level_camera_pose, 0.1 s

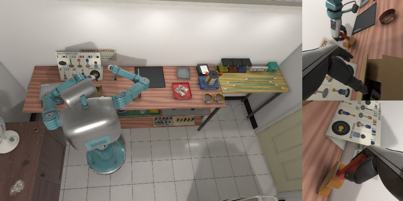R -214 1547 1205, 31 80 52, -89 4 46, 18, tips 16 30 124, 21 61 126, 4 65 125. L -401 1523 1008, -8 99 7, -65 0 -76, 91, tips 15 6 125, 21 -100 126, 4 -100 125. Base. Camera 1734, 8 87 49, 100 -10 0
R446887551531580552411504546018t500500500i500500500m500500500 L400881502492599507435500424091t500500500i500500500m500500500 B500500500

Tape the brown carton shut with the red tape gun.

R446887551531579552411504546003t502524491i499484494m500488495
